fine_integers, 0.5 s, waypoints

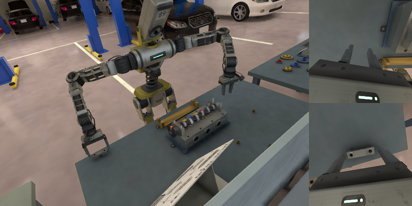R 248 -553 31, 26 -3 -97, -12 -99 0, 100. L 420 299 122, 0 0 -100, -24 -97 0, 43. Base. Camera 994 -536 758, -73 38 -57, 54 83 -14
24784,-55347,3115,30953,-1922,4104,9980,41993,29906,12210,31154,-3789,47,4273,0,0,0

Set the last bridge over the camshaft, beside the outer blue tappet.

24780,-55315,2100,30948,-1922,4126,5980,41997,29908,12213,31154,-3788,47,4273,0,-1,-3
